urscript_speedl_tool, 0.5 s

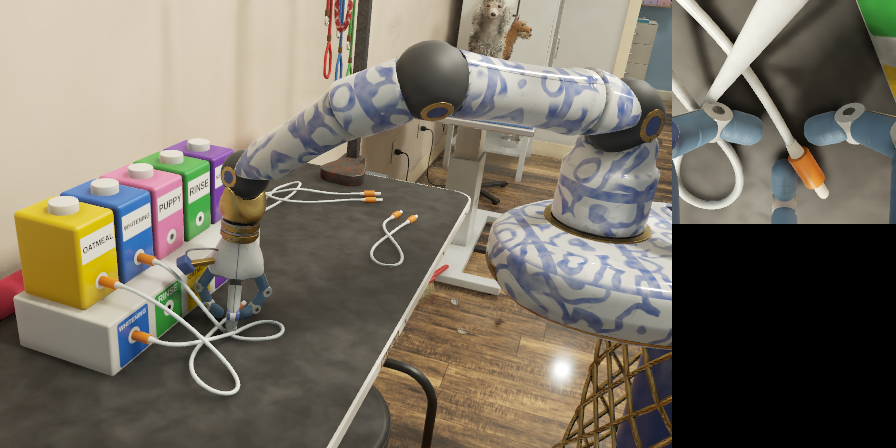R -134 581 902, -8 99 -7, -14 6 99, 30, tips 0 -23 133, 20 12 133, -20 12 132. Base. Camera 582, 3 40 92, 100 -7 0

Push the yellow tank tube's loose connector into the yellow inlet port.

speedl(in_tool([0.000, 0.001, 0.005, 0.00, 0.00, 0.00]), a=5)
rq_move(219)
set_thumb([0.000, 0.009, 0.000])
set_index([-0.011, -0.007, 0.000])
set_middle([0.010, -0.005, 0.000])
set_base([0.000, 0.000, 0.000])
